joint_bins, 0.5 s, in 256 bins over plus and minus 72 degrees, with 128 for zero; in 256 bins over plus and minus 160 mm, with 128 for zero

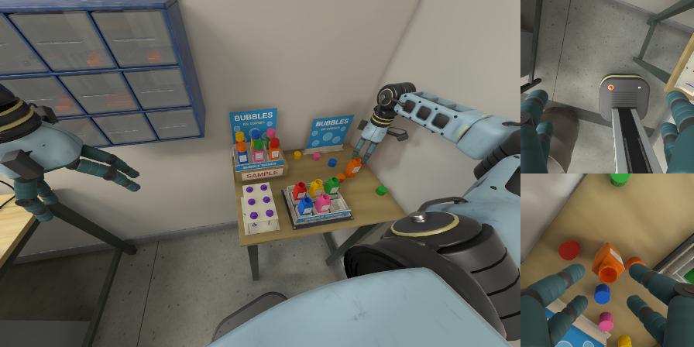R joints 30 93 -36 79 -87 84 51, 383 -605 125, 0 0 -100, -44 90 0, 42, tips 19 -29 131, 19 29 131, -19 29 131, -19 -29 131. L joints 119 44 -94 105 -66 100 -27, 423 153 316, 0 0 -100, 0 -100 0, 112, tips 19 66 131, 19 -66 131, -19 -66 131, -19 66 131. Torso joints 660. Base. Camera 122 -37 577, 58 -30 -76, -46 -89 0

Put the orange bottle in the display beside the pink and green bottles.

126 128 125 128 129 123 128 73 128 132 128 128 124 128 128 125 128 128 132 128 128 128 128 128 128 128 128 255 128 128 128 128 128 128 128 128 128 128 128 128 128 128 128 128
